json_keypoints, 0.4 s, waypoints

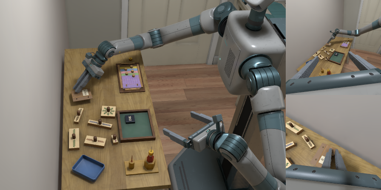R 813 -170 56, 61 28 -74, 43 -90 1, 14. L 409 340 327, 45 -79 -40, -86 -52 5, 128. Base. Camera 719 1203 1319, -13 -71 -69, -99 13 6
{"right": {"points": [739.2, -204.2, 144.7, 805.5, -154.6, 56.2, 820.2, -185.7, 56.4]}, "left": {"points": [354.8, 435.1, 375.6, 346.1, 301.5, 331.3, 472.7, 377.9, 323.4]}, "base": [0.0, 0.0, 0.000]}

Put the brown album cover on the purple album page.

{"right": {"points": [584.2, -253.2, 179.0, 655.3, -210.9, 90.8, 665.8, -239.8, 90.7]}, "left": {"points": [354.2, 434.6, 375.9, 345.5, 301.1, 331.5, 472.1, 377.5, 323.8]}, "base": [0.0, 0.1, 0.000]}
